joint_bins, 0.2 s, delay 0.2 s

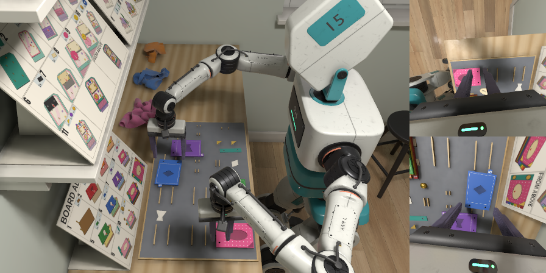R joints 96 9 -101 60 100 -84 143, 565 -58 868, 0 -1 -100, 100 -5 0, 96. L joints 107 70 -99 121 98 -93 -34, 377 305 922, 1 0 -100, 100 9 0, 33. Torso joints 305. Base. Camera 417 828 1863, 1 -70 -71, -100 -2 1

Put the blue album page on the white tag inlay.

123 130 127 131 124 134 130 192 128 128 128 128 128 128 128 65 128 128 128 128
